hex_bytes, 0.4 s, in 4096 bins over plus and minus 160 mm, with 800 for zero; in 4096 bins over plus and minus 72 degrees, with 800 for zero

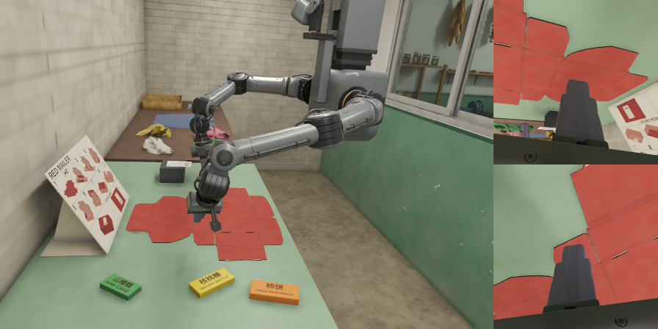R -142 551 1457, 18 95 -24, 98 -21 -7, 0. L -116 515 976, -27 78 57, -95 -10 -31, 0. Base. Camera 643, 2 32 95, 100 -7 0

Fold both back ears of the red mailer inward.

7AF7D486689C8D7748FFF88571D92C8A9A5A859FF5800800800
